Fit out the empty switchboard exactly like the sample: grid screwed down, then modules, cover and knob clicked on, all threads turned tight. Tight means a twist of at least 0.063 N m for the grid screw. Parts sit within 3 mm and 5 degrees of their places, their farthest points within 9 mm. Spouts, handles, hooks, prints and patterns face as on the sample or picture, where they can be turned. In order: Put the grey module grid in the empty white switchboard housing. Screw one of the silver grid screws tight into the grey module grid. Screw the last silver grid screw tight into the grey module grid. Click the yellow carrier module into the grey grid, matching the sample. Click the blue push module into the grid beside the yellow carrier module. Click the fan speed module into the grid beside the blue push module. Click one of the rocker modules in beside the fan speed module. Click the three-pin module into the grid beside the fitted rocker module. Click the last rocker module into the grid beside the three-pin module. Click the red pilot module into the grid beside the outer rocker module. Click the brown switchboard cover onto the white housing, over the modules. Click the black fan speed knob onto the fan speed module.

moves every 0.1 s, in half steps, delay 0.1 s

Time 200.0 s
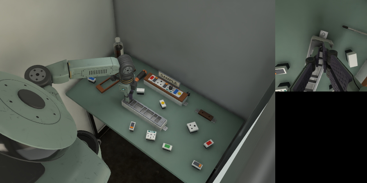C552 R483767445500600500548500588007e400690412

R494500497500616500500
R494500499500612500500
R494500499500614500500
R494500501500616500500
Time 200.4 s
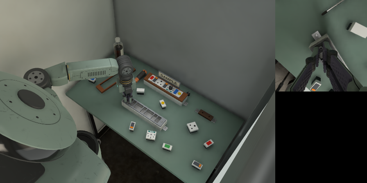C552 R482767444500600500598500519007e398694411

R493500503500614500500
R493500505500616500500
R495500505500614500500
R497500507500616500500e494522501
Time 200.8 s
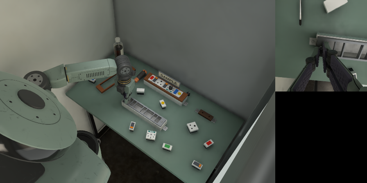C552 R480767445500600500572500430007e396699411

R497500507500616500500e496520501
R499500508500614500500e498516502
R500500508500614500500e498514502
R502500509500616500500e503516505
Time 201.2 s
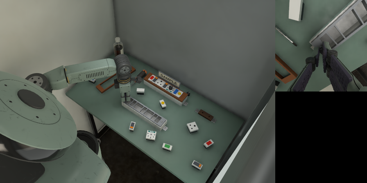C552 R479767446500600500493500400007e396703412

R503500507500618500500
R505500507500616500500
R505500505500614500500
R507500503500614500500
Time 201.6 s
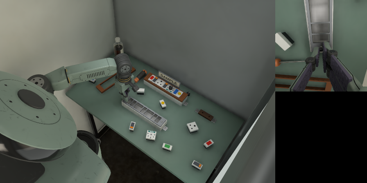C552 R480767447500600500426500433007e397705412

R508500501500616500500
R508500501500614500500
R506500499500614500500
R507500497500614500500
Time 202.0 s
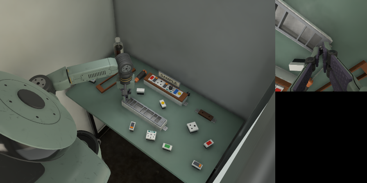C552 R482767448500600500403500525007e398707414

R507498497500614500500
R505498495500614500500
R503498494500602500510e500530502
R501498496500560500500
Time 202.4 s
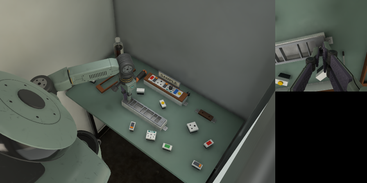C552 R483767447500600500454500589008e399711414

R500498500500518500500
R500500500
R500500500500492500500
R498498502500452500500
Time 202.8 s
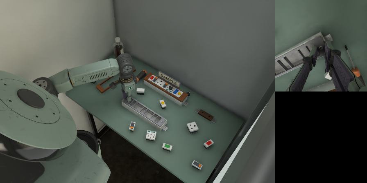C552 R483767447500600500460500592017e399712414

R497496504500410500500e500502500
R495496505500392500500
R495498503500390500500
R493500503500388500500
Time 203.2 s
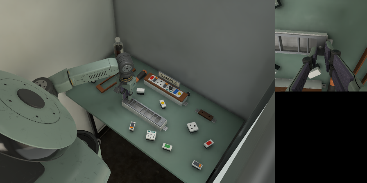C552 R482766448500600500413500549017e398712414

R494500501500386500500
R494500499500388500500
R494500499500390500500
R494500497500388500500
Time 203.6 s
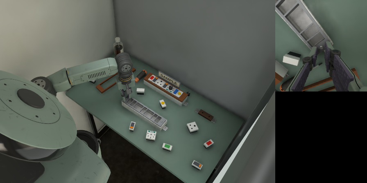C552 R481766448500600500406500467017e398710413

R494500497500386500500e491498494
R495500495500390500500
R497500493500390500500
R499500494500388500500
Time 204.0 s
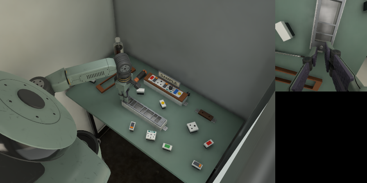C552 R480766447500600500472500404017e396708412

R501500494500386500500
R501500494500386500500
R503500494500388500500e500496500
R503500494500390500500
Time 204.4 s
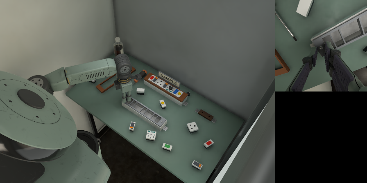C552 R480766445500600500555500416017e396706412

R505500497500388500500
R505500497500388500500
R507500497500386500500
R506500499500386500500
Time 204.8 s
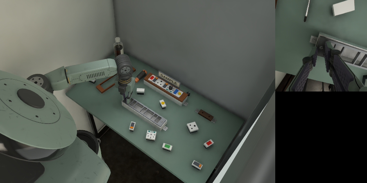C552 R481767445500600500599500485017e397703412

R506500501500388500500e504490501
R506502501500388500500
R506504503500388500500
R505502505500386500500
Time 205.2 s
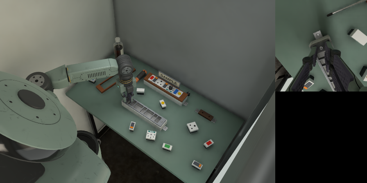C552 R482767445500600500583500556017e398701412

R503504505500396500483e507492503
R501502504500436500500
R500502502500476500500
hold
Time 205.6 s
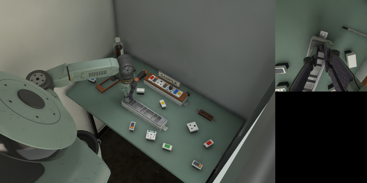C552 R483767446500600500535500594008e399699413

hold
hold
hold
hold
